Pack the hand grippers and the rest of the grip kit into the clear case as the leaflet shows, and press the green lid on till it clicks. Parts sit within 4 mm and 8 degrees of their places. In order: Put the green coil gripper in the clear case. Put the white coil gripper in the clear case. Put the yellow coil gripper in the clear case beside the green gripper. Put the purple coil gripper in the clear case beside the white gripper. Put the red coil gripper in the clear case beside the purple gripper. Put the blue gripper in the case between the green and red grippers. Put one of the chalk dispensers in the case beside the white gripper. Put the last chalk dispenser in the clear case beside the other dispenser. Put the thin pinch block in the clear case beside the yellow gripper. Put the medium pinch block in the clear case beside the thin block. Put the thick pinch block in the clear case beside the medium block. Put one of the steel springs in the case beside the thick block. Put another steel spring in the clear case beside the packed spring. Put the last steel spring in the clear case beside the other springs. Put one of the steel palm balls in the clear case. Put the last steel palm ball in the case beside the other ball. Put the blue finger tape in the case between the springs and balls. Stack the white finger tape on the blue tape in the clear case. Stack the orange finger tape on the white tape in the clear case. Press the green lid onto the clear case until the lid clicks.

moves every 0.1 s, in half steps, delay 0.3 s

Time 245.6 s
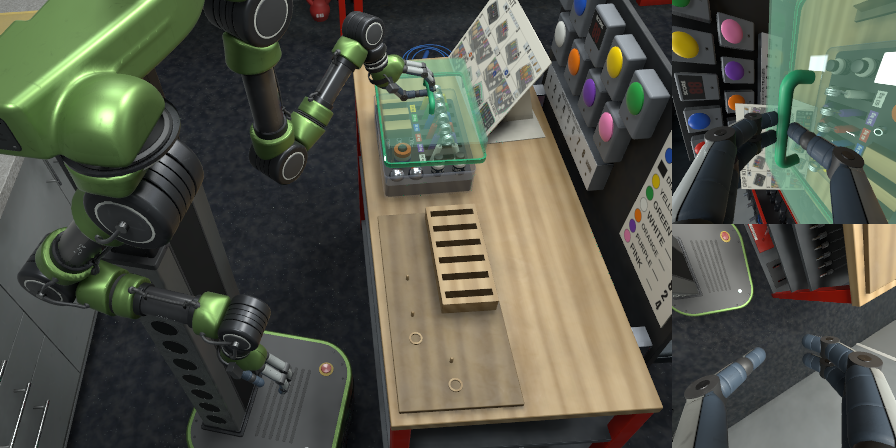C552 R456783372533594491591466476040t500471645i512528646m488528646e371712394 L544742551585552504448585497007t500512645i512487646m488487647e459738489

L502580509
L498578501
L498562497
L499536498
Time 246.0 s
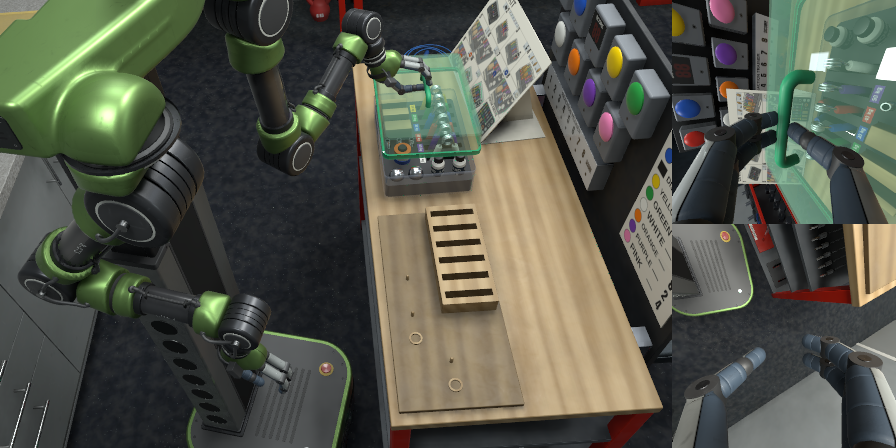C552 R456783372533594491591466476040t500471645i512528646m488528646e371712394 L545751559585553504448585497007t500512645i512487646m488487646e460738491

L499516498
hold
hold
hold
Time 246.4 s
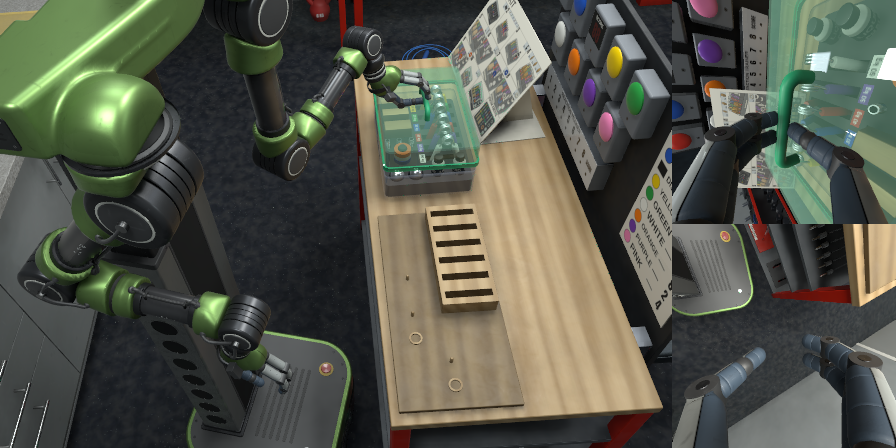C552 R456783372533594491591466476040t500471645i512528646m488528646e371712394 L545760559585552505448585497007t500512645i512487646m488487646e459738488

hold
hold
L499498496
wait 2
L499498498
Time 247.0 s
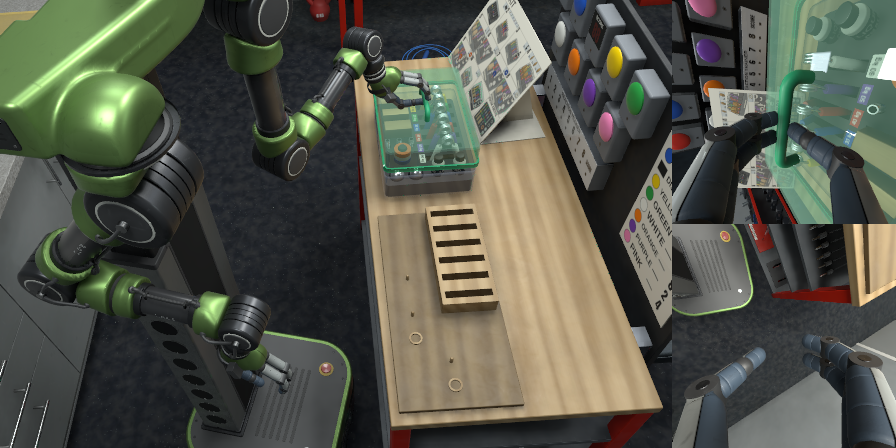C552 R456783372533594491591466476040t500471645i512528646m488528646e371712394 L545760559585553505447585497007t500512645i512487646m488487646e459738488

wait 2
L497498500
L493500500502500496500
L493502500501502494500
L494506499
L497508500
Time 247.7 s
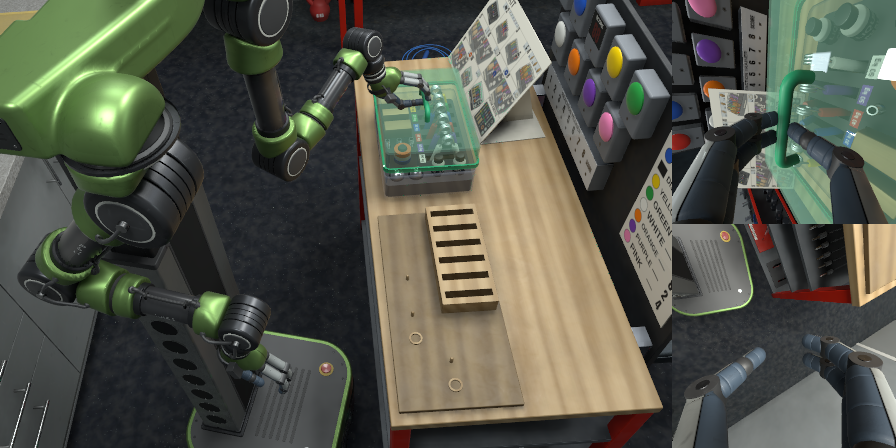C552 R456783372533594491591466476040t500471645i512528646m488528646e371712394 L545760558585553505448585497007t500512645i512487646m488487646e458738488

L497512500
L499512498
L499512498
L499512498
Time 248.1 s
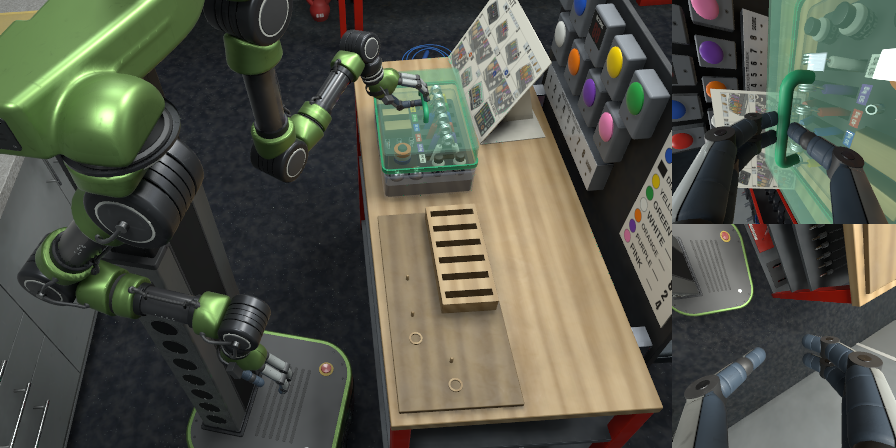C552 R456783372533594491591466476040t500471645i512528646m488528646e371712394 L544761559586551504450586498007t500512645i512487646m488487646e458738487

L499512498
L499512498
L499512498
L499510498
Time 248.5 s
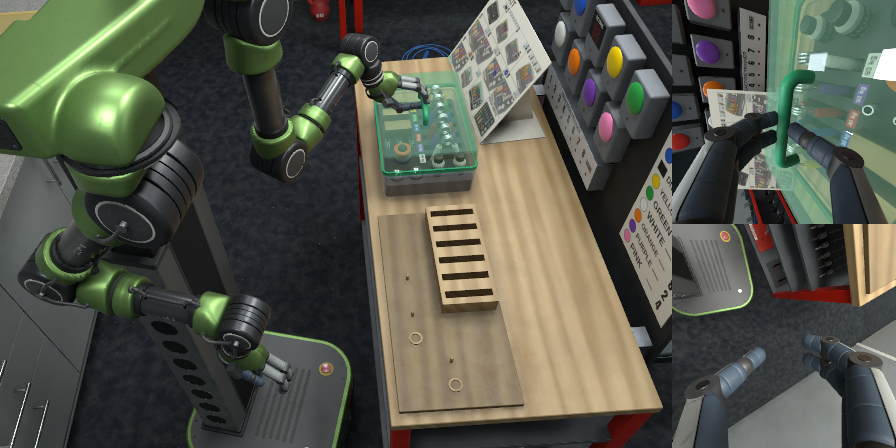C552 R456783372533594491591466476040t500471645i512528646m488528646e371712394 L544764559586551504450586498007t500512645i512487646m488487646e457738487

hold
hold
Lt500481491i500519491m500520491
hold
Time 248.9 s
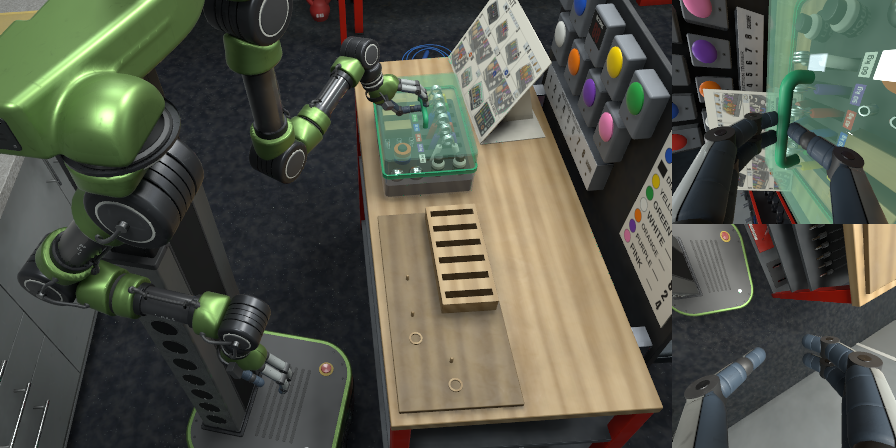C552 R456783372533594491591466476040t500471645i512528646m488528646e371712394 L544766559586551504450586498007t500512645i512487646m488487646e457738486

hold
L499500498
L499506498
L499510498
L499514498
L499516498
L499522498
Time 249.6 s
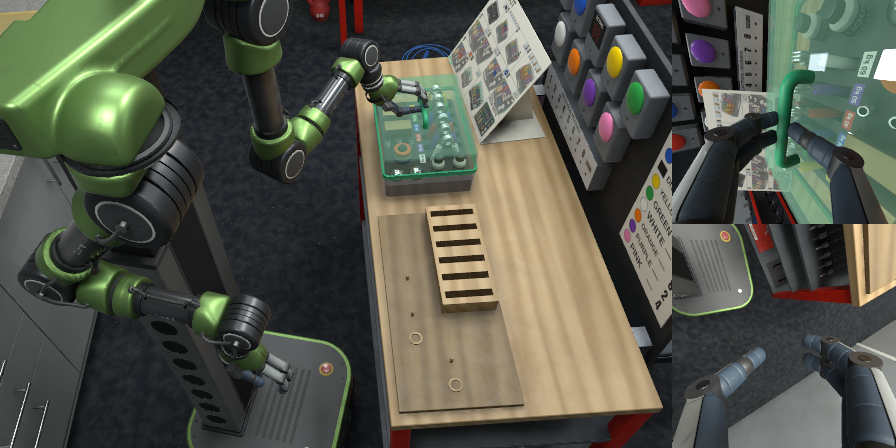C552 R456783372533594491591466476040t500471645i512528646m488528646e371712394 L544766559586550504450586498007t500512645i512487646m488487646e457738486

L499524498
L499528498
L499532498t500481489i500519492m500520491
L499536498
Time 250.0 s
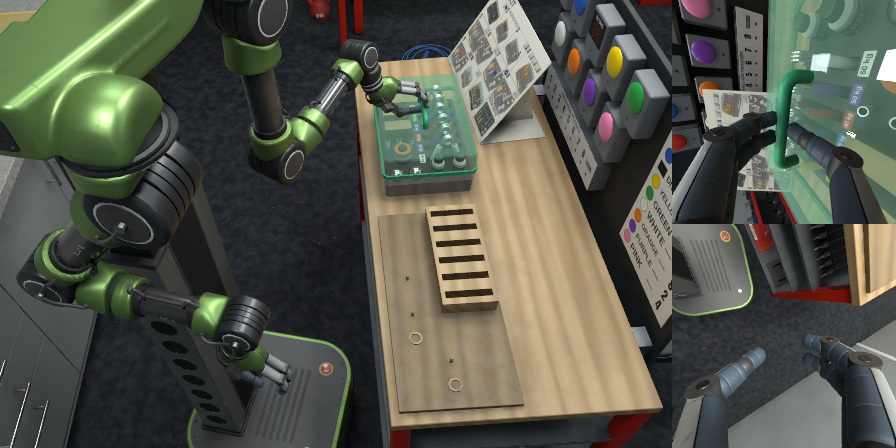C552 R456783371533594491591465476040t500471645i512528646m488528646e371712394 L544767559587549505451587499007t500510644i512485646m488486647e457738486

L502502503500500500500
L501500502
L503500500499500498500
Lm500520493
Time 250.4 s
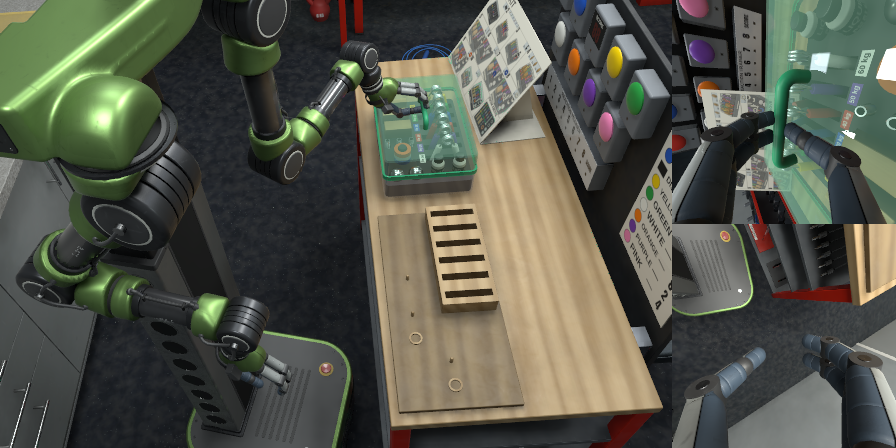C552 R455783371533594492591465476040t500471645i512528646m488528646e371712394 L544768558586551505449586499007t500507644i512483647m488483647e457738486

hold
Lt500481490i500518493
L500502500
L499498498498500501500
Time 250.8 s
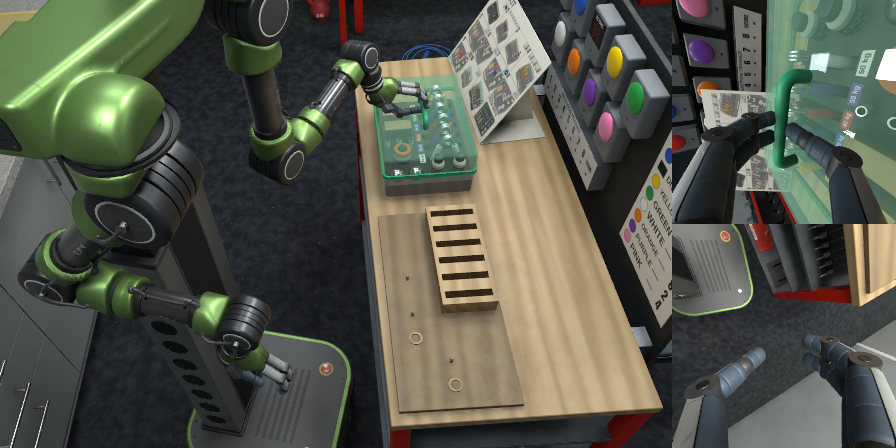C552 R456783372533594491591466476040t500471645i512528646m488528646e371712394 L544767558586550505450586499007t500509644i512484646m488485647e457739486

L499492498
L499488498
L499486498
hold
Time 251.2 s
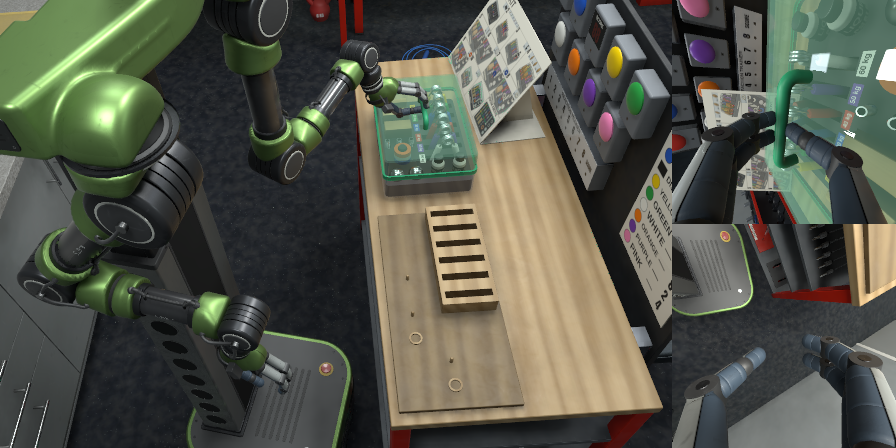C552 R456783372533594491591466476040t500471645i512528646m488528646e371712394 L544767558586550505450586498007t500510644i512485646m488485647e457738486

Li500515494m500516493
hold
hold
L497496500t500477488i500513495
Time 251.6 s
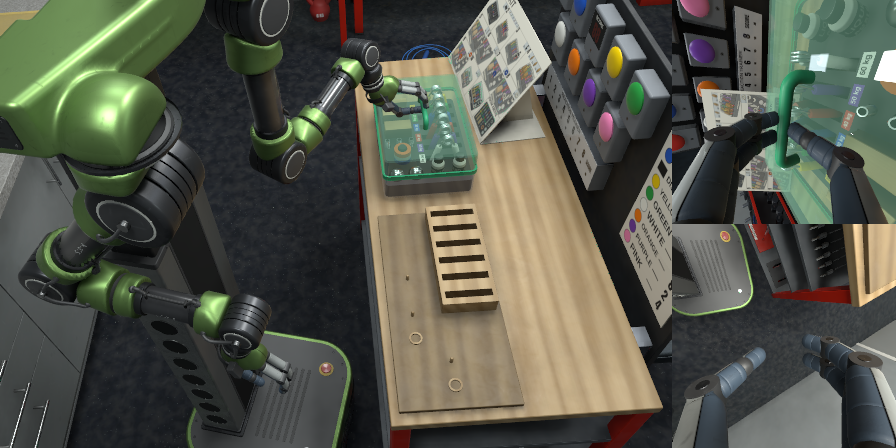C552 R456783372533594491591466476040t500471645i512528646m488528646e371712394 L544766558586551505449586498008t500512645i512487646m488488647e457738486

L497502500t500482491i500510496m500511495
L497504500t500494498i500503499m500504499
Lt500501500i500499500m500499500
Lt500503500i500498500m500498500
L499502498t500504500i500498500m500497500
Lt500504500i500497500m500497500
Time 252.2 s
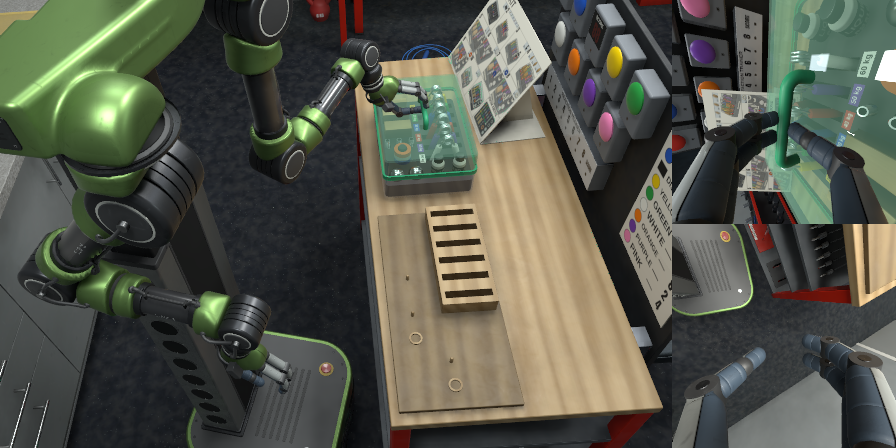C552 R456783372533594491591466476040t500471645i512528646m488528646e371712394 L544766558586550505450586498009t500513645i512486647m488486647e457738486

Lt500507500i500493499m500493499
Lt500507501i500494500m500495500
Lt500507501i500496500m500496500
Lt500507500
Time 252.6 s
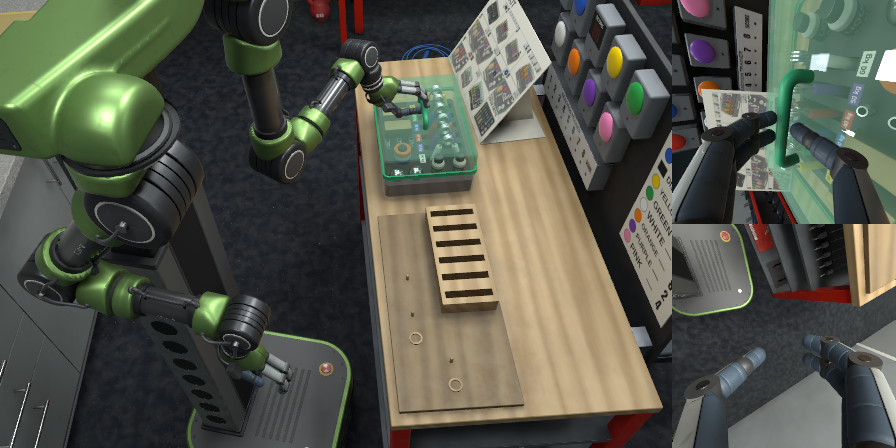C552 R456783372533594491591466476040t500471645i512528646m488528646e371712394 L544767559586550505450586498016t500516645i512483647m488483647e457738486

L494502499t500506500
L480494497
L462482496t500505501
L446468495
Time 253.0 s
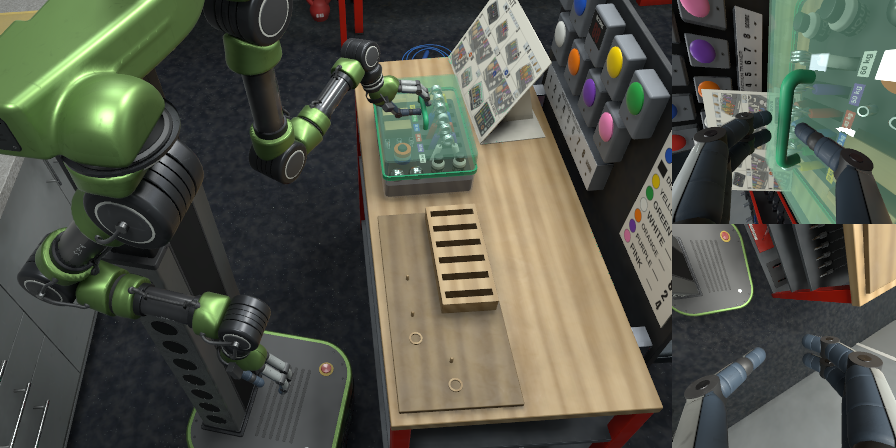C552 R456783372533594491591466476040t500471645i512528646m488528646e371712394 L544766559586551505449586498025t500521645i512479646m488479647e457738486

L440454497t500499500
L450440497t500497500
L465434496
L478454497
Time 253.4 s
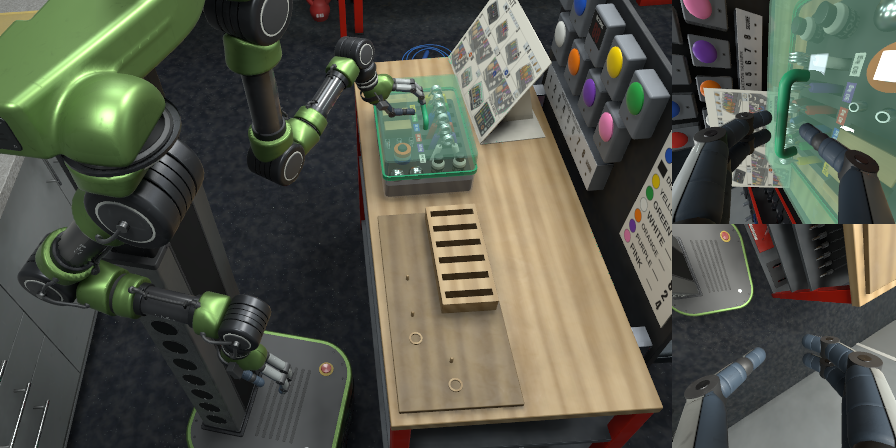C552 R456783372533594491591466476040t500471645i512528646m488528646e371712394 L538763558586551505449586498030t500526646i512479646m488479647e455738483

L484480499t500499500
hold
hold
L499500498
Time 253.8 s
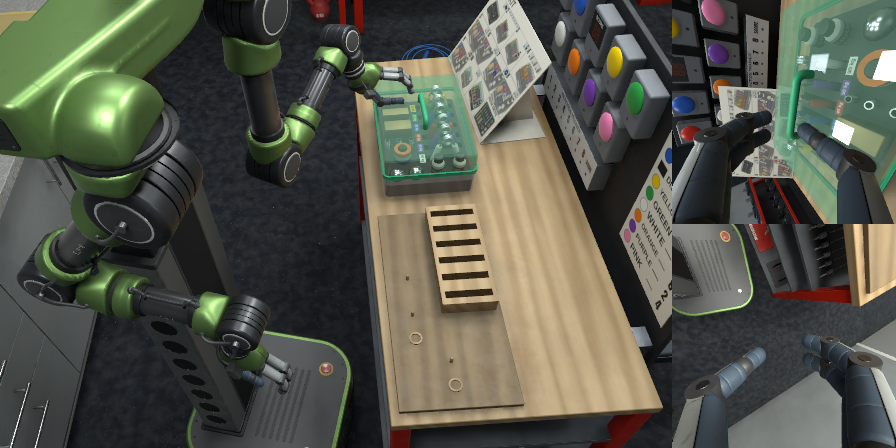C552 R456783372533594491591466476040t500471645i512528646m488528646e371712394 L532754558586551505449586498027t500523646i512479646m488479647e455738483

L499500498
hold
hold
hold
hold
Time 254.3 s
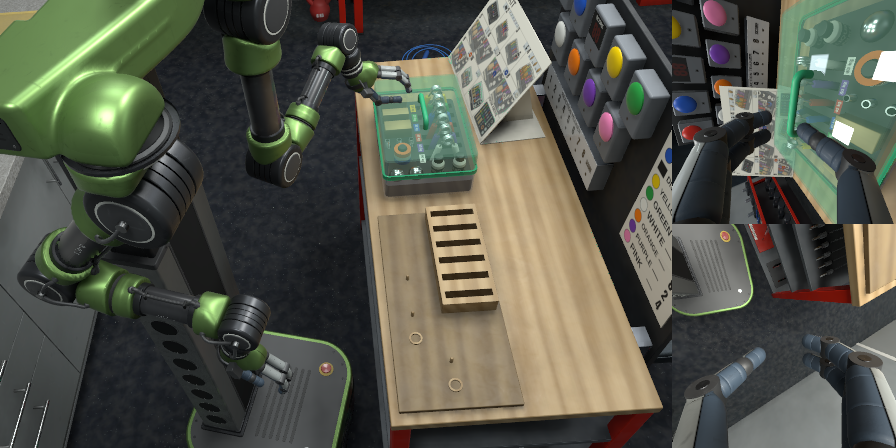C552 R456783372533594491591466476040t500471645i512528646m488528646e371712394 L531754558586551505449586498027t500523646i512479646m488479647e455738482

L500500500
hold
L500500500
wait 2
L485484496501500494500t500508500i500492500m500492500
L468466491500500490500t500509500i500491500m500491500
L449446485501500484500
L440436482501500482500
L444440482501500482500
L458452486501500484500
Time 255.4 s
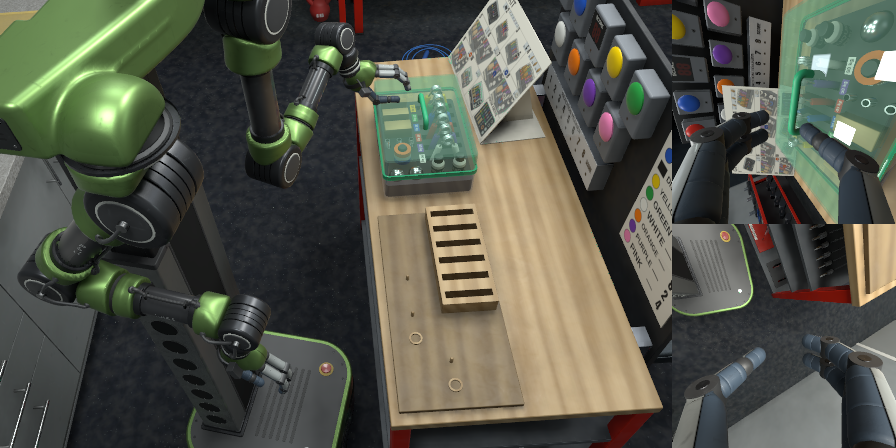C552 R456783372533594491591466476040t500471645i512528646m488528646e371712394 L528751557588548505452588498040t500530646i512472647m488472647e454738480

L476472491
hold
hold
hold
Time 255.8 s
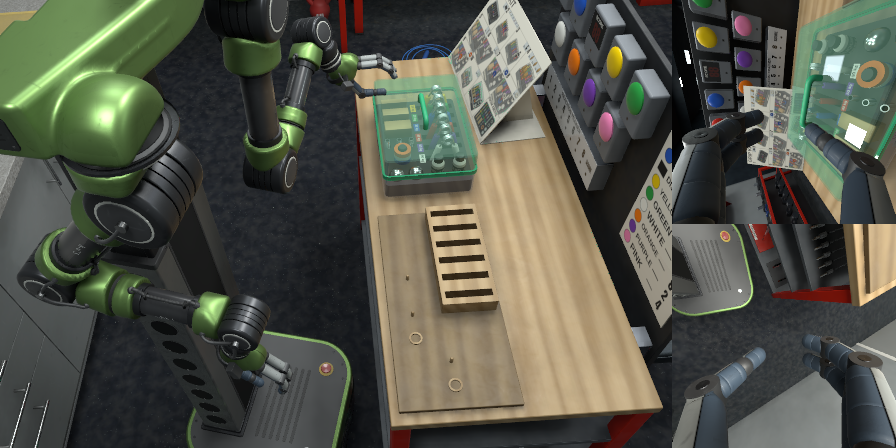C552 R456783372533594491591466476040t500471645i512528646m488528646e371712394 L519741555592539505461592499045t500532646i512470647m488470647e454738476

hold
hold
hold
hold
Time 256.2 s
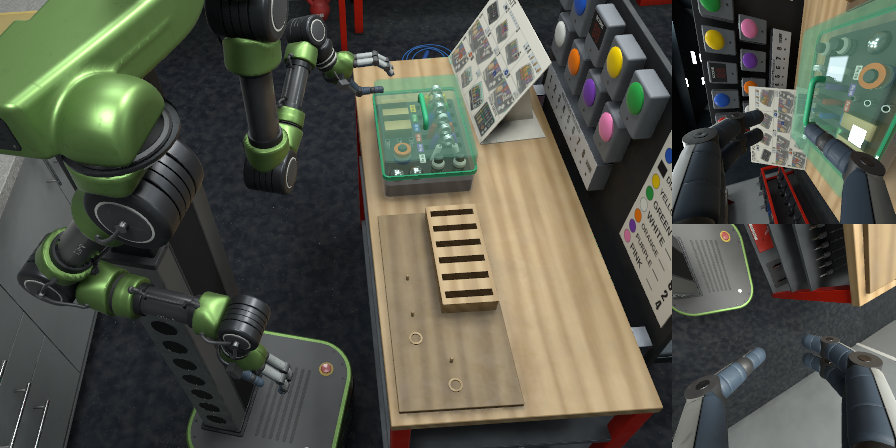C552 R456783372533594491591466476040t500471645i512528646m488528646e371712394 L518741555592538505462593499045t500532646i512470647m488470647e454738476

hold
hold
hold
hold
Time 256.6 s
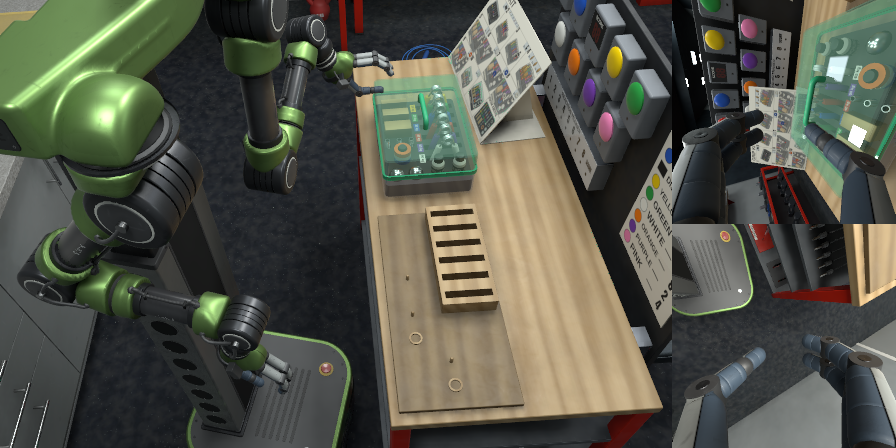C552 R456783372533594491591466476040t500471645i512528646m488528646e371712394 L518741555592538505462593499045t500532646i512470647m488470647e454738476

hold
hold
hold
hold
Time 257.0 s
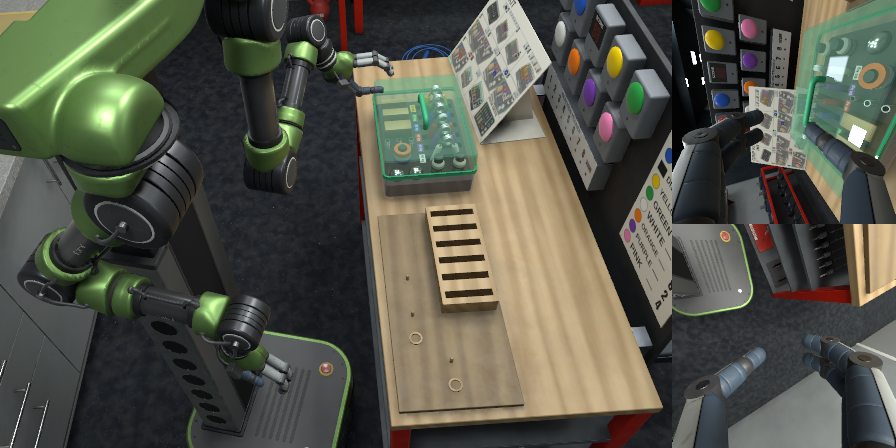C552 R456783372533594491591466476040t500471645i512528646m488528646e371712394 L518741555592538505462593499045t500532646i512470647m488470647e454738476

done
